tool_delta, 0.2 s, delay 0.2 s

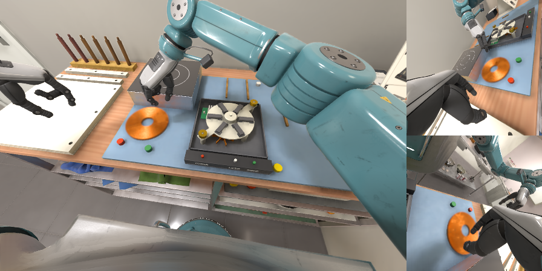R -131 284 334, -11 98 16, -84 0 -55, 12, tips 15 28 125, 15 66 125, 7 44 74. L -382 251 266, 0 100 1, -67 0 -75, 25, tips 15 -19 125, 15 -74 125, 6 -44 74. Base. Camera 391, 0 82 57, 100 0 0

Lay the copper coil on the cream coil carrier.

R501500500501500504502t500497500i500504500m500500500 L502492505500501496501t500500500i500500500m500500499
